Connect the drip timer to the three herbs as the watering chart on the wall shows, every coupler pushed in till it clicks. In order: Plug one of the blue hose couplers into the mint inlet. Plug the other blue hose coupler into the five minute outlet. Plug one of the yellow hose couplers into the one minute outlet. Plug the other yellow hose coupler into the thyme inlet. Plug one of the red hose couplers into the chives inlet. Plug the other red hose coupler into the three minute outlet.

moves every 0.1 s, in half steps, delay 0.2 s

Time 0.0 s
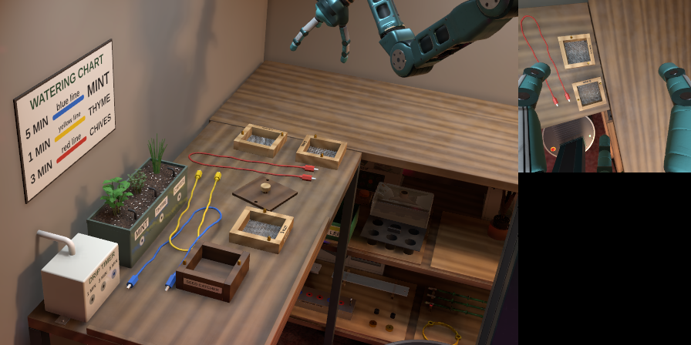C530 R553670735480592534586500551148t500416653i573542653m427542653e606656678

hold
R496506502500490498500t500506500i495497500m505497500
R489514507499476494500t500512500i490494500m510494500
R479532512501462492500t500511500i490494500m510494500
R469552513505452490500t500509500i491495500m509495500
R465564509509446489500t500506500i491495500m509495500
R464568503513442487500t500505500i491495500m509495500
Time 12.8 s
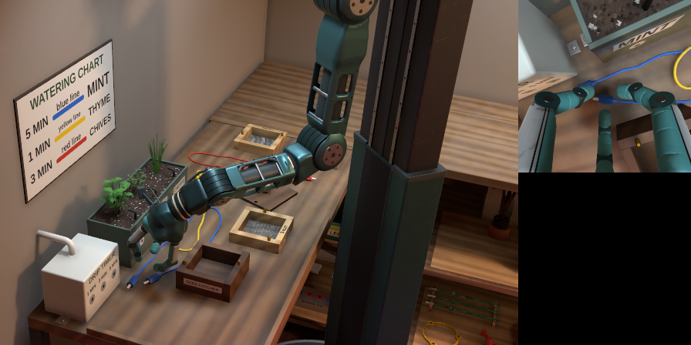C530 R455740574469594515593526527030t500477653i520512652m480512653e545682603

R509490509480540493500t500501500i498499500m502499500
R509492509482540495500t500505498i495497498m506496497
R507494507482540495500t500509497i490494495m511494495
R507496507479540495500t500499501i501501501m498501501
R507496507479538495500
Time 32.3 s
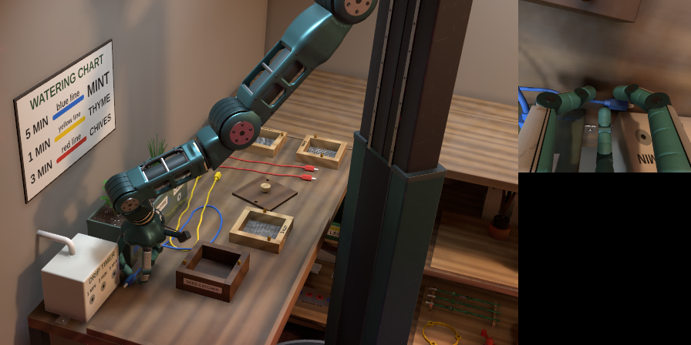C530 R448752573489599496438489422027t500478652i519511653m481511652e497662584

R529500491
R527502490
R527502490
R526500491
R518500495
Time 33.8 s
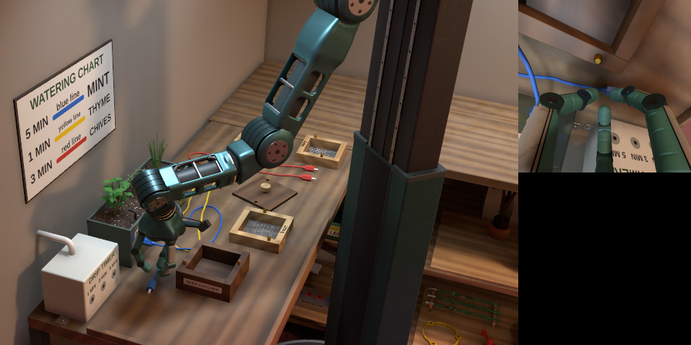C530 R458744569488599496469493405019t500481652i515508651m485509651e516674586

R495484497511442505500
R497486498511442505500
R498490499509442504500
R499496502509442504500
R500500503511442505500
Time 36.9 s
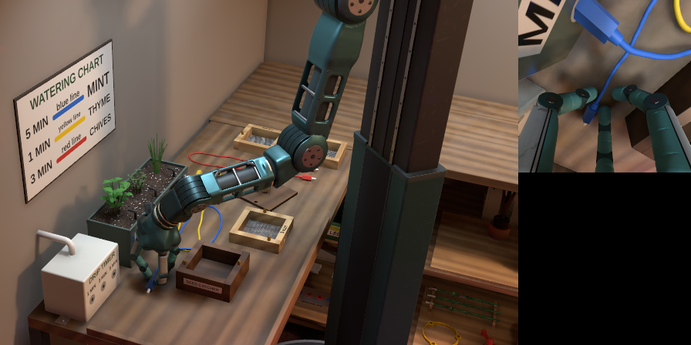C530 R458753573497600503598503482023t500480652i517510653m483510652e534681597

Rt500505500i495497500m504498500
Rt500505500m504498500
Rt500505500i496497500m504498500
Rt500506500i495497500m504498500
Rt500507499m505497500
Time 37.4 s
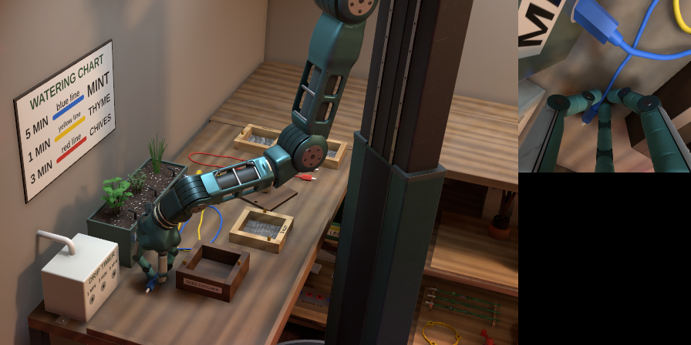C530 R458753573497600503598503481009t500487653i511506653m488507652e534681597

Rt500502499i494496499
Ri492496498m507496499
Ri497498498m507496498
Rm507496498
Rm507496498
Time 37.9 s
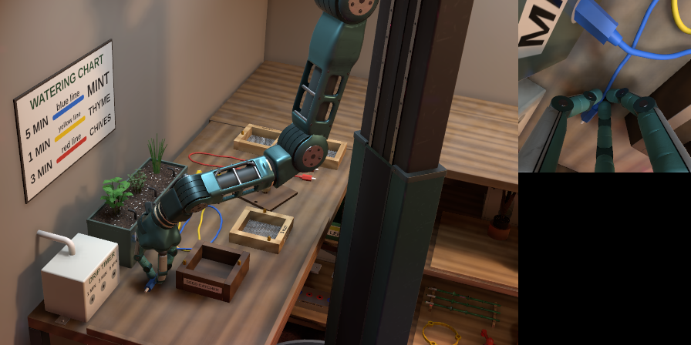C530 R458753573497600503598503481005t500487654i508505654m491505654e534681597

hold
Rt500512495i489493494m511494493
Rt500520490i479488486m520488485
Rt500526485i472484478m528484477
hold
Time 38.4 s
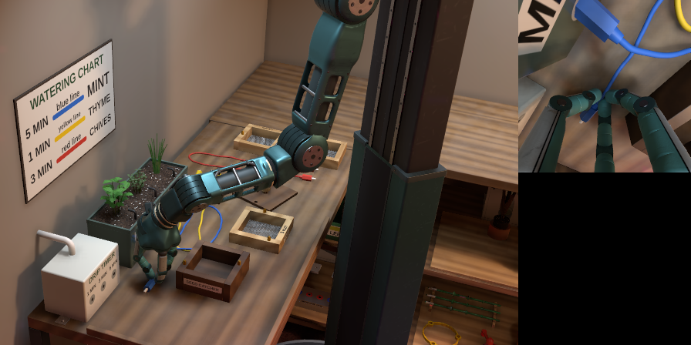C530 R458753572497600502598503481003t500487654i508505653m494504654e534681597

hold
hold
hold
hold
R503494500494514501500
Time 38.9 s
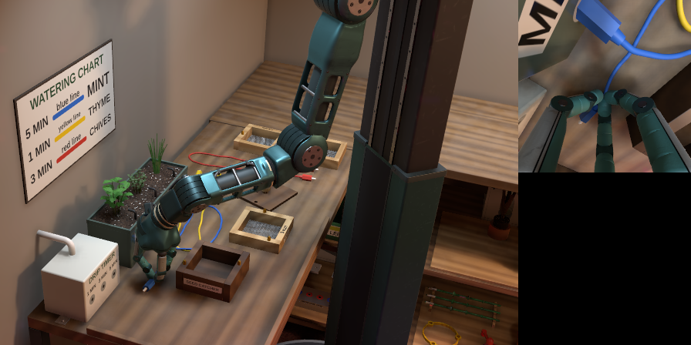C530 R458753573497600503598504481000t500489653i507504653m496502652e534681597

R503484495489530505500
R502474490485542507500
R501468488483548507500
R501466488481552506500
R500466486483558503500
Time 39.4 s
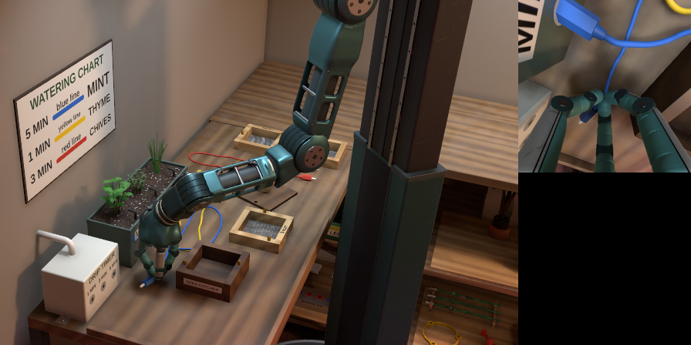C530 R458750571494600496593505462000t500489653i507504653m496502652e535681598

R502472484486560500500
R501478481486558500500
R499488480486558495500
R498498479485560490500
R494506477485558487500
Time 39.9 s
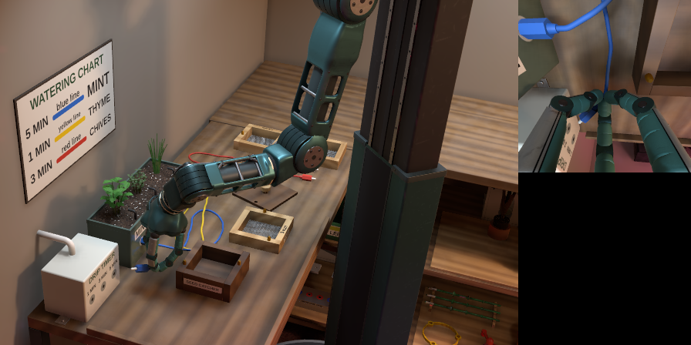C530 R458742567485598486560498420000t500489653i507504653m496502652e533680596

R492510477484556484500
R486510478482552480500
R482510480482546477500
R480510483484538477500
R481506489487530481500
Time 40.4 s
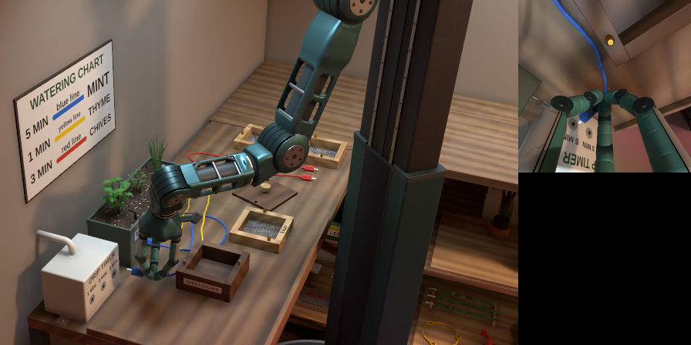C530 R456743560490597478504478402000t500489653i507504653m496502652e518675588

R489502495492516490500
R497500498
hold
hold
hold
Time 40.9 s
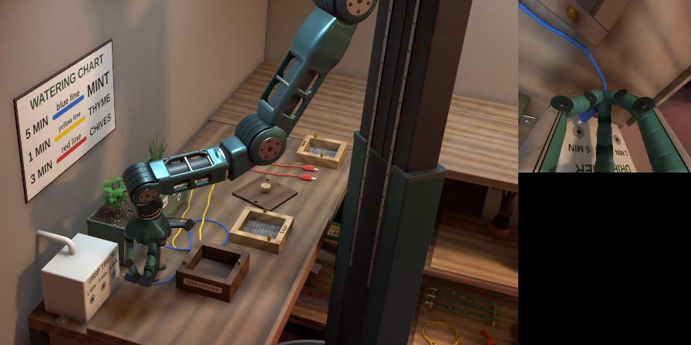C530 R453744558496596472484472405000t500489653i507504653m496502652e511671586

hold
R496498499500498500500
R491496499500496500500
R487494498500494497500
R487494498
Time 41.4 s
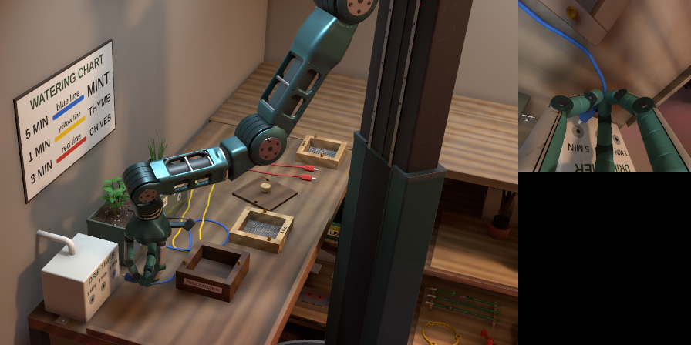C530 R453744558497596472485472405000t500489653i507504653m496502652e510671586

R488496499500498500500
R492500501
R492500501
R493498503
R493500503
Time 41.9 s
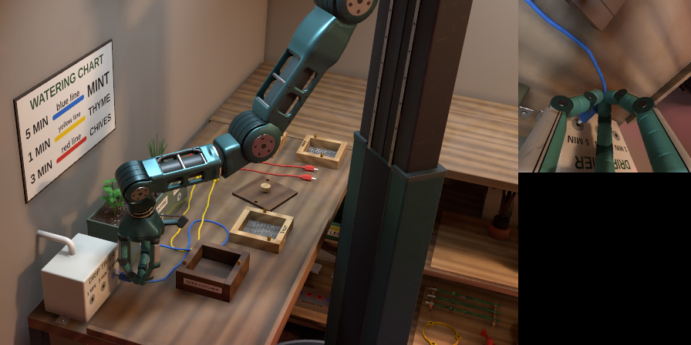C530 R450743558498596472488472405000t500489653i507504653m496502652e507669585

R493500503
R490498503t500521488i476486482m522487482
R488498504t500523486i474485480m524486480
Ri473484479m525486479
hold
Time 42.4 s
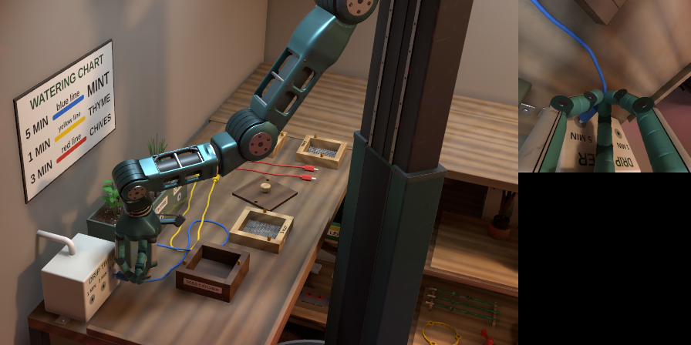C530 R448743558499596472488472405000t500489653i507504653m496502652e505668585

hold
hold
R490498503500500503500
R485498504501500506500
R481498506501500508500
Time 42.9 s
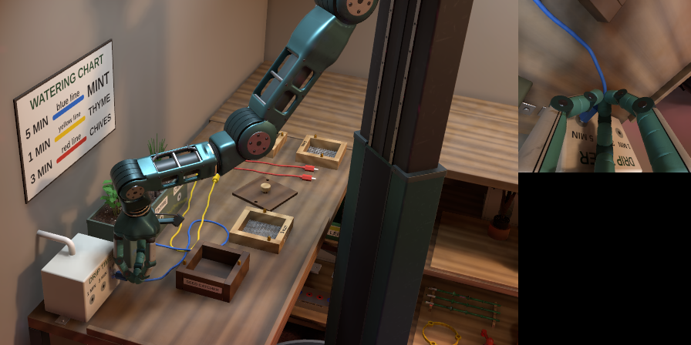C530 R448743558499596472488472405000t500489653i507504653m496502652e505668585

R478496507501500508500i473484478
R475496507501502508500
R473496508503502510500
R469496510503502510500
R469496510501502508500
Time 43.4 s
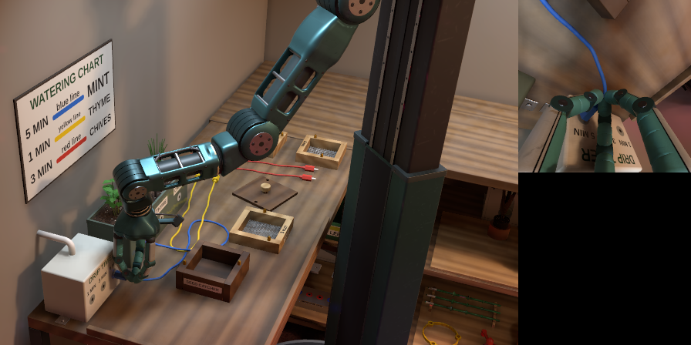C530 R447743559495596473489473404000t500489653i507504653m497502652e505668585

R470496511501502508500
hold
hold
R476498510
R483498507
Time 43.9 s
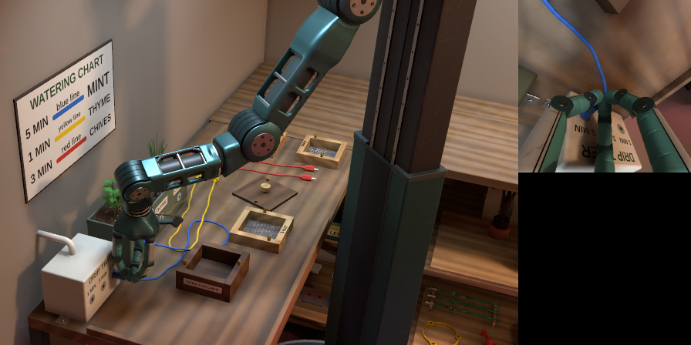C530 R446743559493596474491473404000t500489653i507504653m497502651e506668585

R489500505
R496500502
R500500500
R504500498i473484479m524486480
R504500498t500517489i480489485m516491486
